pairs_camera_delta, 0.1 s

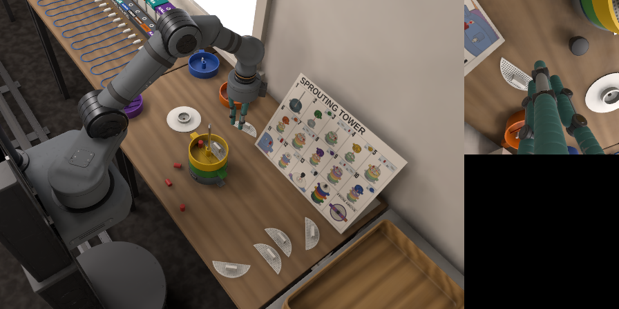R 21 -110 1336, -8 61 79, -63 58 -52, 21. Base. Camera 1092, 8 -60 -80

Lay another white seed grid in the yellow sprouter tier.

position x=+21 y=-12 z=+41 rotation rx=+1.3 ry=-1.8 rz=-3.3
